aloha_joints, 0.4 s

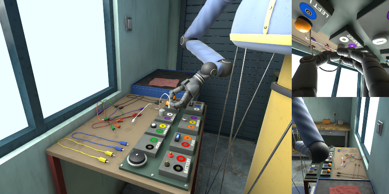R joints 17 55 -106 135 84 -46 -87, 385 -234 90, 72 5 -69, -22 96 -16, 0, tips 0 -10 159, 15 0 157, -15 17 162. Torso joints 925. Base. Camera 600 581 453, -10 -93 -36, -99 10 1
[0.288, 0.959, -1.853, 2.362, 1.463, -0.810, -1.522, 0.00, 0.000, -0.010, 0.159, 0.015, 0.000, 0.157, -0.015, 0.017, 0.162, 0.925, 0.000, 0.000, 0.000]

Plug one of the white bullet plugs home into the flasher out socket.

[0.185, 0.950, -1.734, 2.337, 1.428, -0.798, -1.557, 0.00, 0.000, 0.001, 0.153, 0.015, -0.004, 0.154, -0.015, -0.004, 0.150, 0.925, 0.000, 0.000, 0.000]
